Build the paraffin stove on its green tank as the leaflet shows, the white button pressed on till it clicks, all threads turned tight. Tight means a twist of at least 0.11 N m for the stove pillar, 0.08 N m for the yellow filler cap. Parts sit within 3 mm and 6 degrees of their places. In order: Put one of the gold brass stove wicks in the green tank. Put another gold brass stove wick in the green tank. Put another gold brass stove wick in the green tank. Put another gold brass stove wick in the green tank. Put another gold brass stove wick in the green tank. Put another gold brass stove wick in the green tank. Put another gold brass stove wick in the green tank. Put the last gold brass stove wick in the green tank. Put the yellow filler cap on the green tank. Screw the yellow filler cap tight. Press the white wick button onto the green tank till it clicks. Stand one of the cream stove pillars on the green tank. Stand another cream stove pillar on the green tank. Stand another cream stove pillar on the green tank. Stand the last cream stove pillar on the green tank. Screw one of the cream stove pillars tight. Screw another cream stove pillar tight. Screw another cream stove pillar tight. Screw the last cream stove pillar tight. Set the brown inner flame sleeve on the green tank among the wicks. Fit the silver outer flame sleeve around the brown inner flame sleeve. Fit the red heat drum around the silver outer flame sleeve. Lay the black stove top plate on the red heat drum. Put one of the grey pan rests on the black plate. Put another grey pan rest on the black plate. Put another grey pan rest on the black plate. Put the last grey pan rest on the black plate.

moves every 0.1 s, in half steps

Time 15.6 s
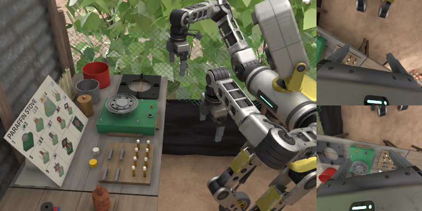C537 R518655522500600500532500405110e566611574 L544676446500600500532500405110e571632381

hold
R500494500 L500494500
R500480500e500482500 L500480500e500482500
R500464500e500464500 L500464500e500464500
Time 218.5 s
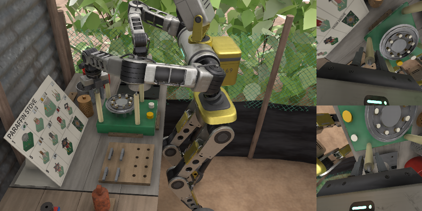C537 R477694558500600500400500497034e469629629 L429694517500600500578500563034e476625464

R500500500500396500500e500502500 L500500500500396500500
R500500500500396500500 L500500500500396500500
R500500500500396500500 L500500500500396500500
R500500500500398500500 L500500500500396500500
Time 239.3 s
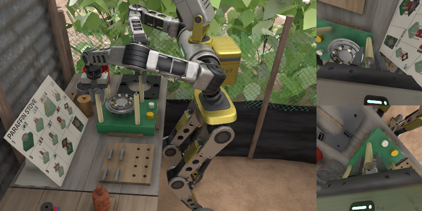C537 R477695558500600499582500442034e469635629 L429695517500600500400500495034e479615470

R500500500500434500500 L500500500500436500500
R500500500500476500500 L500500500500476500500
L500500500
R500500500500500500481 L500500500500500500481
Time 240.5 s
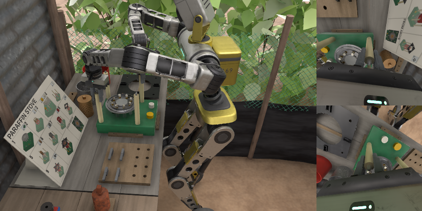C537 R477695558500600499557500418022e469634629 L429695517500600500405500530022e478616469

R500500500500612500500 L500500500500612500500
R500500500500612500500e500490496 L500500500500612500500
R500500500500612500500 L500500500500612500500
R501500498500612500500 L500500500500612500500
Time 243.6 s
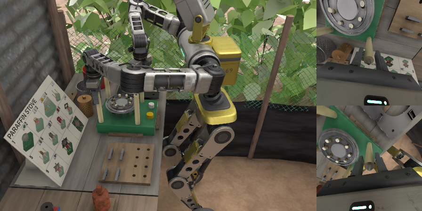C537 R477695557500600500565500576034e470626628 L429695517500600500494500400034e476632462

hold
R500476500e506482501 L502476501
R497450501e512468503 L502452501
R493424500500502500500 L503426495
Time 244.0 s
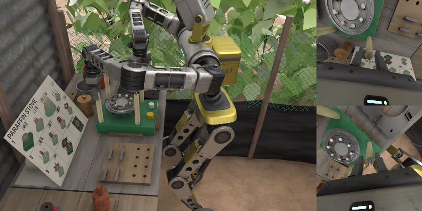C537 R477690557500600500565500576034e471622628 L429690517500600500494500400034e476629462

R485410498500504500506 L508416486
R469408497500508500500 L515426476
R454416495501512498507 L523446467
R433434491501516498500 L530472455
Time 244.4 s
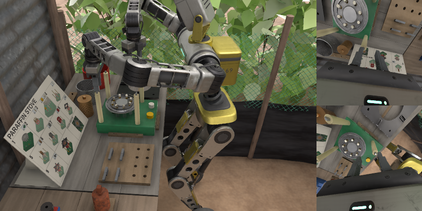C537 R470670557500600500570500572047e474615629 L433674512499600500494500400034e479622457

R416456491500520500509 L538494441
R405478491500524500500 L547508428
R399496489502524501508 L553514422
R397512488502524501500 L556518417
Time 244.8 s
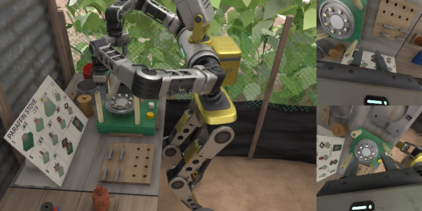C537 R448664555501600500582499557064e472615624 L444675495499600500494500400034e488623441

R399522489501526503508e479510461 L554518416e560508424
R400532490499526502500e478512459 L554516416
R401538489499524502508 L555516419
R406548489501522503500 L556518417
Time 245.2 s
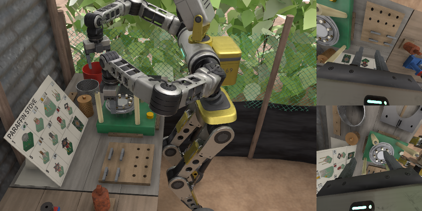C537 R426671553501600500591499541080e466618614 L455679477499600500494500400034e502626425

R410556489501522503506 L556518417
R418566492499520502500 L554514420
R427576493501518503503 L549514424
R439586493501514503500 L539512440
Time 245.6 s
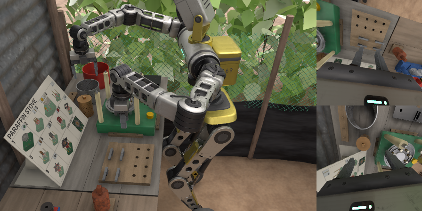C537 R411683551501600500596499529089e461627603 L465682462499600500494500400034e519632414

R454594495502512501500 L528508458499500497500
R472594497500508500500 L514504478
R483586497 L504502493498500499500
R491566499
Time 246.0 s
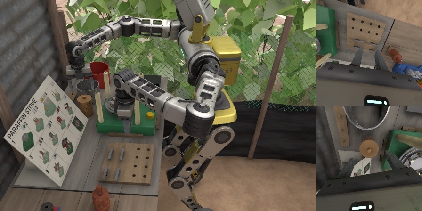C537 R404702551501600500597499523089e459638596 L469683456500600500494500400034e525634411

R497546501
R501524498
hold
hold
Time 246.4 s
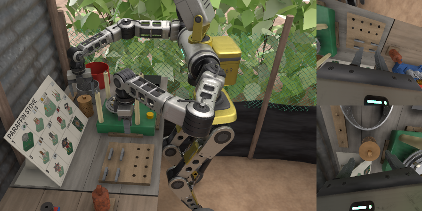C537 R404709550501600500597499523089e459641595 L469683456500600500494500400034e525634411

hold
hold
R499520502
R499542502500502500500
R502556501
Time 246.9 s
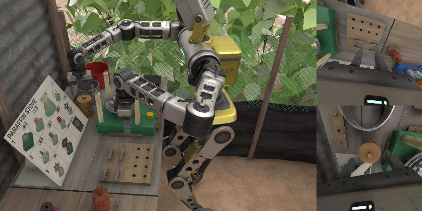C537 R404713551501600500597499523089e459643594 L469683456500600500494500400034e525634411

R503556499
R502550501501500503500
R499540502
R500522500
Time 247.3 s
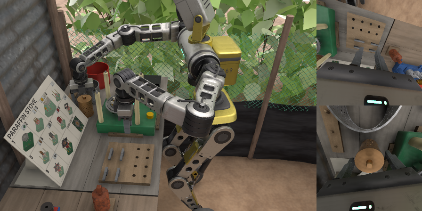C537 R404723551500600500597500522089e459649593 L469683456500600500494500400034e525634411

R503508499
hold
R500500500500500500475
hold
